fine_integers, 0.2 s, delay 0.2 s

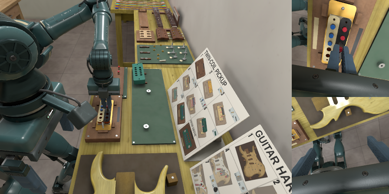R 364 -220 1163, 0 0 -100, 0 -100 0, 110. L 359 126 934, 0 0 -100, 99 13 0, 7. Base. Camera 525 -386 1471, -2 73 -68, 100 7 5
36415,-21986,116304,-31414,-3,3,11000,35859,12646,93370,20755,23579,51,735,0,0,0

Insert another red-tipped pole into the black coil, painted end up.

36441,-21993,116298,-31415,-6,6,11000,35862,12651,92161,20759,23595,42,32,-7,11,0
